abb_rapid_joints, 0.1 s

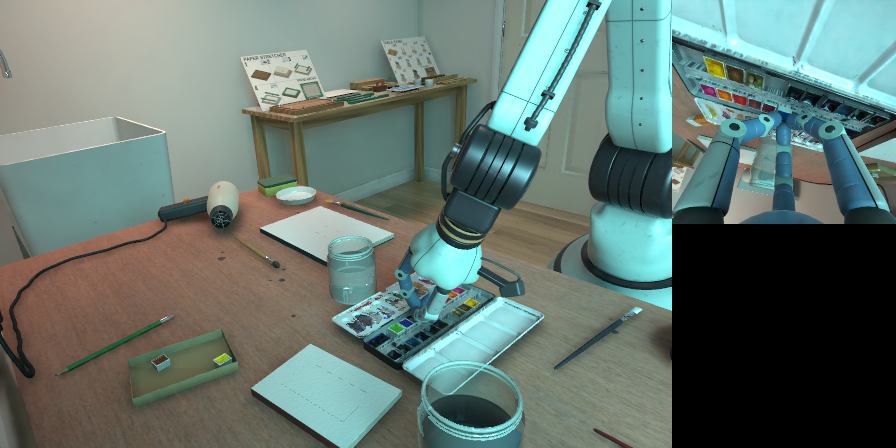R joints 6 2 128 -38 43 37, 342 -143 30, -3 -44 -90, 98 -20 6, 3, tips 0 -12 147, 8 7 146, -6 3 144. Torso joints 61. Base. Camera 784 232 409, -57 -72 -39, -76 65 -7
MoveAbsJ [5.6,2.2,127.8,-37.9,42.6,36.8], vmax, fine, tool0;
g_MoveTo 3.2;
Set_thumb [0.0,-12.4,146.8];
Set_index [7.5,7.0,146.1];
Set_middle [-5.6,2.6,144.0];
Set_torso [61.1];
Set_base [0.0,0.0,0.0];

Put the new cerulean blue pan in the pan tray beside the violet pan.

MoveAbsJ [5.8,2.0,127.5,-37.5,42.9,36.1], vmax, fine, tool0;
g_MoveTo 8.0;
Set_thumb [0.0,-13.9,145.8];
Set_index [11.0,6.5,145.6];
Set_middle [-11.6,6.6,145.5];
Set_base [0.1,0.0,0.0];
